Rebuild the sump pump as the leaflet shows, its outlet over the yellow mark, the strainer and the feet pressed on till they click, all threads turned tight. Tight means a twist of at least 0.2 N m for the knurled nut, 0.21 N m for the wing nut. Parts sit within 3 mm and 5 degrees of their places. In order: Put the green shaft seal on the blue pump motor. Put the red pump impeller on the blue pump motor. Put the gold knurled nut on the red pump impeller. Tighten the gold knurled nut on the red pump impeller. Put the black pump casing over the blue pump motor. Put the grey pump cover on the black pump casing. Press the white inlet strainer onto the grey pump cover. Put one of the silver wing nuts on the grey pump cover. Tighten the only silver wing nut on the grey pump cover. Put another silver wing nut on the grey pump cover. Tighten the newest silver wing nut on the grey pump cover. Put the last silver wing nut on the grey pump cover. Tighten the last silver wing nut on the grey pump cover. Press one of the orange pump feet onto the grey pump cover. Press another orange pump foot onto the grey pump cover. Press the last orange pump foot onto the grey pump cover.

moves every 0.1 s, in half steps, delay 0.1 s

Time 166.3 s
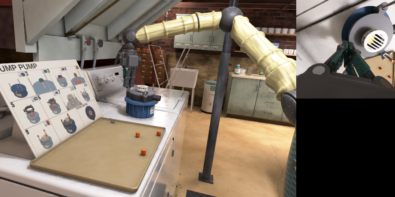C514 R476547512500600500551500414003e594460508

R504502501502540499500
R504502499499534498500
R504502499499534498500e483456453
R506502498499534498500e464424409
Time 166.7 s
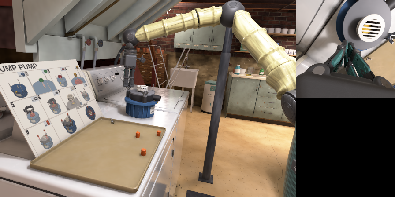C514 R476547512499600500516500401003e592456504

R506502498502532499500e456420392
R504500499504520499500
Re488480470
R506500500
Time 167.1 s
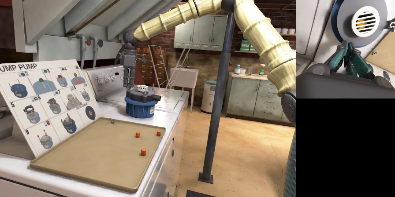C514 R476547512499600501493501400003e585442487

hold
R506500500501498497533
hold
R504500499
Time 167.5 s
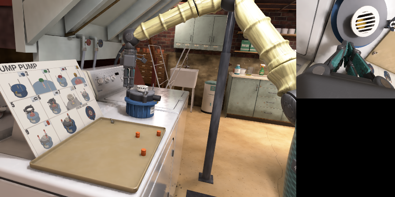C514 R476547512499600500493500400005e585442486

hold
R497502497500492500500
R497504497500450500500
R499506498500406500500
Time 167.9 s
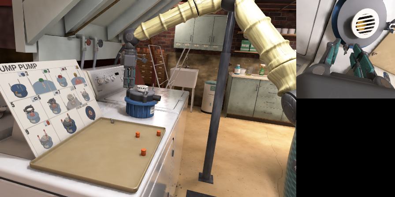C514 R477547513500600501496501400039e585442487

R500506500500386500500
R500504500500382500500
R499502498500384500500
R501500497500388500500
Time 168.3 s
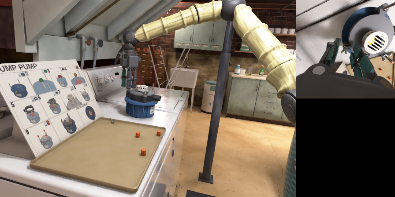C514 R477547513500600500577500436039e592455503

R501502497500390500500
R501502497500390500500
R500502500502390499500
R500502500502392499500
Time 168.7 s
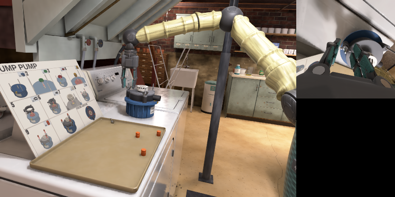C514 R477547513500600500599500515039e595465512

R501502497500394500500
R501502497500394500500e505530521
R502502499500394500500
R499500498500394500500
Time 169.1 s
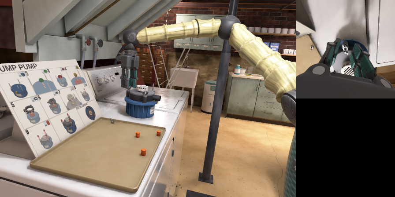C514 R477547513500600501565500576039e596470516

R499500498499394498500
R499502498499396498500
R501502497500396500500
R501502497500398500500
